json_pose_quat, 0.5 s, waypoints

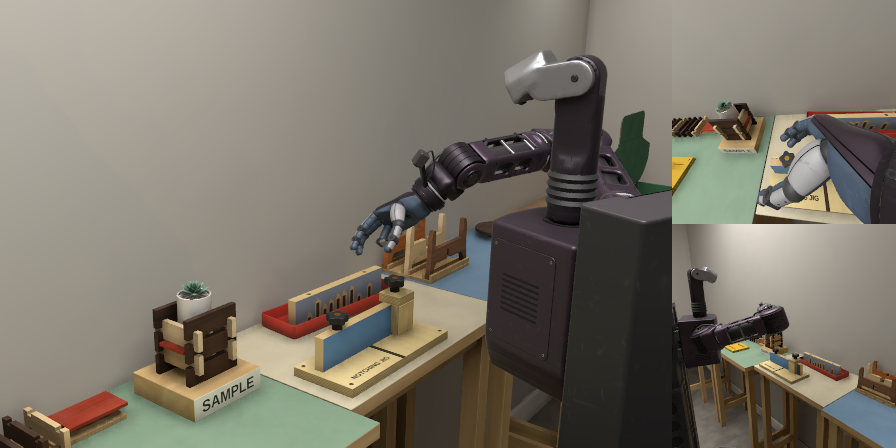R 393 75 240, -27 69 -67, 96 14 -24, 65, tips 13 0 104, 20 78 105, 5 78 105, -8 34 55, -19 34 49. Base. Camera -636 802 641, 81 -51 -28, -53 -85 1
{"arm": {"position": [0.393, 0.075, 0.240], "rotation": [0.369, -0.633, -0.659, -0.171], "gripper": 0.065, "thumb": [0.013, 0.000, 0.104], "index": [0.020, 0.078, 0.105], "middle": [0.005, 0.078, 0.105], "ring": [-0.008, 0.034, 0.055], "little": [-0.019, 0.034, 0.049]}, "base": [0.000, 0.000, 0.000]}

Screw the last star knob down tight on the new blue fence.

{"done": true}
